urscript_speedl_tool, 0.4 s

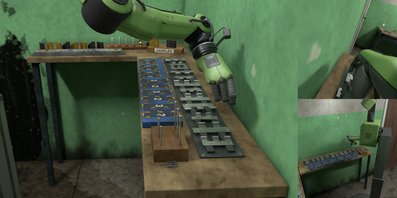R 210 315 758, 30 95 -5, 7 -7 -100, 21, tips 17 21 106, 17 72 108, 6 44 74, -10 40 66. Base. Camera 406, 0 37 93, 100 0 0

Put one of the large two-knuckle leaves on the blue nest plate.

speedl(in_tool([-0.014, -0.002, 0.012, 0.01, 0.00, 0.00]), a=5)
rq_move(199)
set_thumb([0.000, 0.000, 0.000])
set_index([0.000, 0.000, 0.000])
set_middle([0.000, 0.000, 0.000])
set_ring([0.000, 0.000, 0.000])
set_base([-0.001, 0.000, 0.002])
